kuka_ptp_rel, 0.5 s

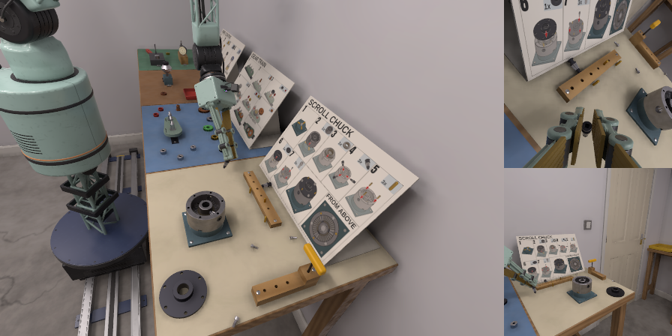R joints 75 48 130 -114 43 -42, 3 -708 940, -53 -46 -72, -85 29 44, 14. Torso joints 220. Base. Camera -640 -920 1419, 77 15 -62, 27 -96 9

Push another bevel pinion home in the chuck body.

PTP_REL {A1 1.79, A2 0.44, A3 -0.79, A4 1.72, A5 0.69, A6 -23.67}
GRIP(0.0)
